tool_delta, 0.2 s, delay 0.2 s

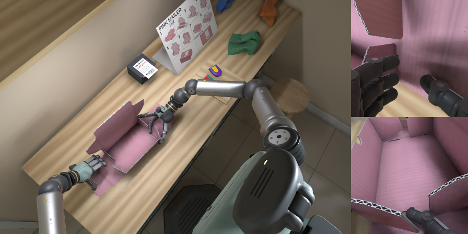R -69 1146 425, -65 40 -65, -68 7 73, 126, tips 0 -76 142, 23 97 134, 0 101 130, -23 1 143. L -295 1137 249, 42 76 49, -50 64 -57, 25, tips 0 22 145, 23 -21 147, 0 -20 146, -23 -21 147. Base. Camera 1999, 5 91 40, 100 -5 0

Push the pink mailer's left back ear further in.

R493499502501499500500t500502501i500495504m500500500r500514506 L519533449500494492501t500500500i500500500m500500499r500500500 B500500500
